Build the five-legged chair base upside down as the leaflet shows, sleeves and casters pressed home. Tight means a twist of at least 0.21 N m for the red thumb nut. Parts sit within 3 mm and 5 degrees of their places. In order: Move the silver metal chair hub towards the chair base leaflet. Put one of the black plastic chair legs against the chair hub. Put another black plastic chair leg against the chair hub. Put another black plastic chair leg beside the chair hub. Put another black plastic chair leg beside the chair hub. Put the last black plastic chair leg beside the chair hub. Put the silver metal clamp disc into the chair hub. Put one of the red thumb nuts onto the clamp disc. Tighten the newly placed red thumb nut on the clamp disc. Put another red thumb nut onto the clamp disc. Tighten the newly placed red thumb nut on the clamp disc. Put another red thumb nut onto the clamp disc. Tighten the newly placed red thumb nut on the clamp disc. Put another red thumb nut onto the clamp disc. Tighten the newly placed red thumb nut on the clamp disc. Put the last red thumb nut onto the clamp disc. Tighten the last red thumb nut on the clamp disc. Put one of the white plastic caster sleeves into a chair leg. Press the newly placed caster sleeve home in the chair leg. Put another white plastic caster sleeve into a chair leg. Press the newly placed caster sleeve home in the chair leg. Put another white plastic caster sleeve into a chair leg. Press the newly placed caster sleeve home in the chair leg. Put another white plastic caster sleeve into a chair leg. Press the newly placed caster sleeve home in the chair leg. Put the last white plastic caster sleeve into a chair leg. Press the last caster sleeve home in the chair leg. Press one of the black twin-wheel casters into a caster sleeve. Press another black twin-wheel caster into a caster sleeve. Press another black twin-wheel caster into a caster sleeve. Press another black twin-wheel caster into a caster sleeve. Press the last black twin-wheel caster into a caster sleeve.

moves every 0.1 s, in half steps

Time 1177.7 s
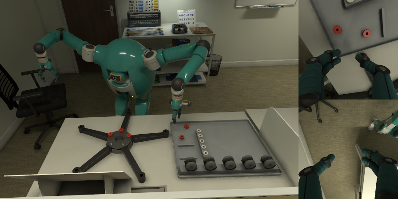C534 R318672568500600500600500505067t500457645i512541647m488542647e327612642 L536697484500600500469500405036t500527646i512474646m488474647e575609539

L550510512500464500500
L549510510500464500500
L550510509500464500500
L547512511500468500500
L541516509500472500500
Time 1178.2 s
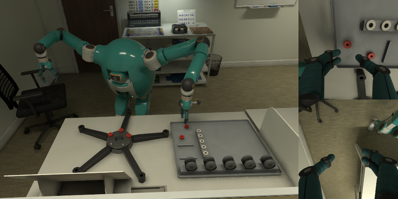C534 R318672568500600500600500505067t500457645i512541647m488542647e327612642 L549700487500600500501500400036t500527646i512474646m488474647e576606547

L528520505500480500500
L514520501500490500500
L504516500e503508496
L500508500
hold
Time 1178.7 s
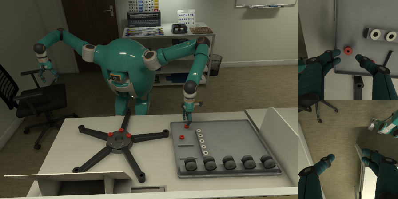C534 R318672568500600500600500505067t500457645i512541647m488542647e327612642 L552704487500600500508500400036t500527646i512474646m488474647e576607547

hold
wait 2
L499518498500498500500
L501536497
L501540497
L501534497
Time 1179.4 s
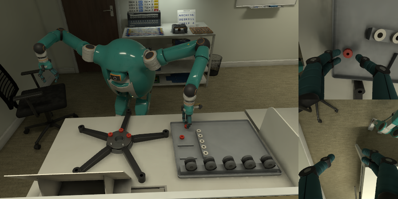C534 R318672568500600500600500505067t500457645i512541647m488542647e327612642 L552710487500600500509500400036t500527646i512474646m488474647e576608543

L501524497
L500516500
L500508500
L500502500
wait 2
Lt500494500i500504501m500506500
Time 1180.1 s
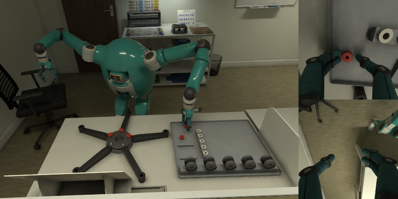C534 R318672568500600500600500505067t500457645i512541647m488542647e327612642 L552714487500600500509500400036t500527646i512474646m488474647e576609541

hold
Lt500494500i500504501m500506500
Lt500494500i500506500m500506500
Lt500494500i500506500m500506500
Lt500499500i500506500m500503500
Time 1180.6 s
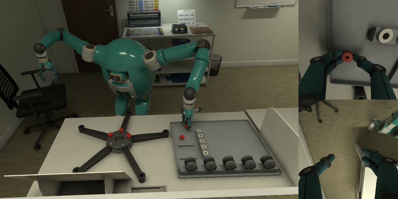C534 R318672568500600500600500505067t500457645i512541647m488542647e327612642 L552714487500600500509500400021t500519646i512480647m488481647e576609541

Lt500495498i500504498m500504498
Lt500488495i500509496m500509496
Lt500480491i500513494m500514494
Lt500479491i500514495m500515495
Lt500483493i500512496m500513496
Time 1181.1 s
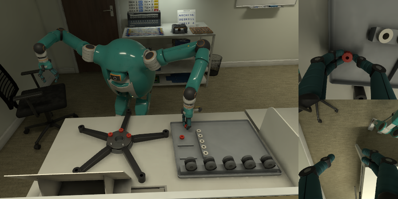C534 R318672568500600500600500505067t500457645i512541647m488542647e327612642 L552714487500600500509500400018t500518645i512482646m488483646e576609541

Lt500487495i500509497m500510497
Li500510497m500511496
hold
hold
L492478498502496499500
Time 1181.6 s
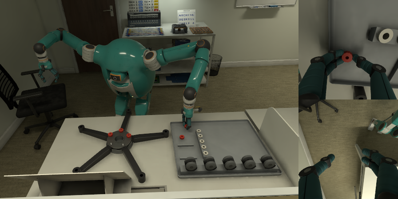C534 R318672568500600500600500505067t500457645i512541647m488542647e327612642 L552714487500600500509500400018t500518645i512481647m488483647e576609541

L478458494502492499500
L449458482500482500500
L420466471500472500500
L404470466501468502500
L401470465501466502500
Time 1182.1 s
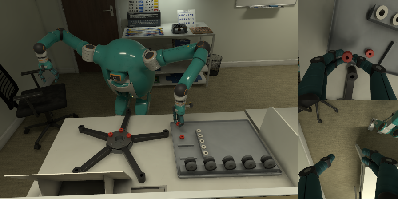C534 R318672568500600500600500505067t500457645i512541647m488542647e327612642 L536704481500600500529500404018t500518645i512481647m488483647e574611535

L401470465500466500500
L401470465498466501500
L403472464498466501500
L400476463500464500500e456522419
L400480463501464502500e447518419
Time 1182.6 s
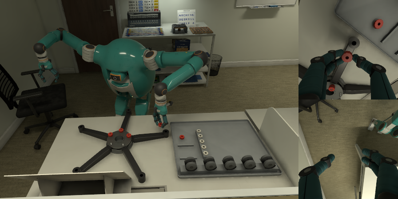C534 R318672568500600500600500505067t500457645i512541647m488542647e327612642 L509696471500600500558500418018t500518645i512481647m488483647e566618514

L400482463501466502500e439518422
L400488463500466500500e434520424
L399490464498464501500e428516430
L399496464498464501500
L400498463500464500500
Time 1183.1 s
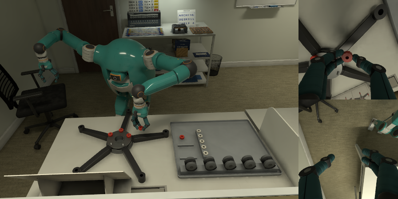C534 R318672568500600500600500505067t500457645i512541647m488542647e327612642 L481693461500600500581500442018t500518645i512481647m488483647e547622494

L398500462500464500500
L398502462498466501500
L399504464498466501500
L401506465499466503500t500486494i500511496m500512495
L412510468499468503500t500487495i500510497m500511496
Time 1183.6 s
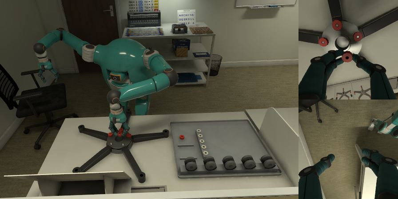C534 R318672568500600500600500505067t500457645i512541647m488542647e327612642 L453694451500600500596500472018t500517645i512481647m488483647e520627482

L427512474498474501500t500485494i500512496m500513495e422504486
L457516484498486501500t500483493i500513495m500514495e450506491
L483520493498494501500
L499516498t500485494i500512496m500513495
Lt500487495i500510497m500511496
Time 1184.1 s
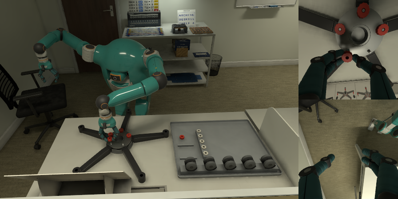C534 R318672568500600500600500505067t500457645i512541647m488542647e327612642 L442698447500600499599500485018t500517645i512482646m488483647e509630480

hold
hold
hold
L503512501
L504522500499502503500
